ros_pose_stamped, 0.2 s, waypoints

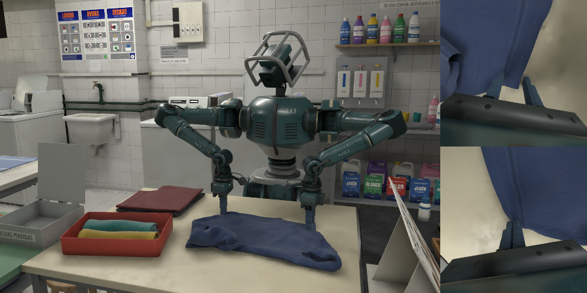R 367 -154 835, -1 0 -100, 100 -1 -1, 2. L 396 173 835, 1 0 -100, -99 11 -1, 40. Base. Camera 1692 272 1397, -93 -31 -22, -31 95 -2
right_pose: {position: {x: 0.3674, y: -0.1543, z: 0.8355}, orientation: {x: -0.711, y: -0.703, z: 0.002, w: 0.002}}
right_gripper: {position: 0.0020}
left_pose: {position: {x: 0.3956, y: 0.1728, z: 0.8348}, orientation: {x: -0.666, y: 0.746, z: -0.002, w: 0.002}}
left_gripper: {position: 0.0396}
base: {forward: 0.0000, left: 0.0000, turn_left: 0.000}

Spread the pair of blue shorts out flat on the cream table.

right_pose: {position: {x: 0.3678, y: -0.1542, z: 0.8346}, orientation: {x: -0.711, y: -0.704, z: 0.002, w: 0.002}}
right_gripper: {position: 0.0009}
left_pose: {position: {x: 0.3978, y: 0.1730, z: 0.8308}, orientation: {x: -0.666, y: 0.746, z: 0.006, w: -0.003}}
left_gripper: {position: 0.0206}
base: {forward: 0.0000, left: -0.0003, turn_left: 0.000}
